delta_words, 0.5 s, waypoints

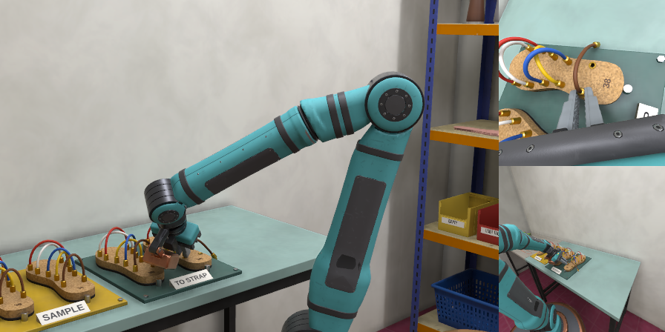R -164 571 1622, 11 76 65, 91 18 -36, 10. Camera 627, 0 21 98, 100 -1 0

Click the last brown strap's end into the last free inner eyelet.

R right 2 down 14 away 2 tipaway 0 close 10
